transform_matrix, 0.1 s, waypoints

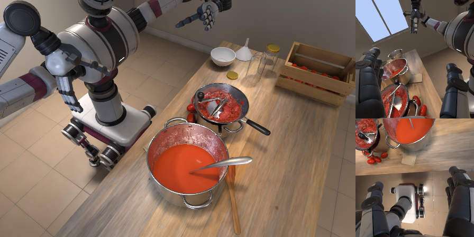R 394 -292 397, 40 17 -90, 1 -98 -19, 126, tips 0 -75 145, 23 74 147, 0 74 147, -23 74 147. L 475 191 409, -15 -99 -7, -90 16 -41, 126, tips 0 76 145, 23 -74 147, 0 -74 147, -23 -74 147. Camera 874 -588 869, -32 55 -77, 86 52 1
right matrix: 0.917 0.013 0.399 0.394 -0.062 -0.983 0.175 -0.292 0.394 -0.185 -0.900 0.397; gripper: 0.126; thumb: 0.000 -0.075 0.145; index: 0.023 0.074 0.147; middle: 0.000 0.074 0.147; ring: -0.023 0.074 0.147
left matrix: -0.419 -0.896 -0.147 0.475 -0.002 0.163 -0.987 0.191 0.908 -0.413 -0.070 0.409; gripper: 0.126; thumb: 0.000 0.076 0.145; index: 0.023 -0.074 0.147; middle: 0.000 -0.074 0.147; ring: -0.023 -0.074 0.147

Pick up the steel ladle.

stay
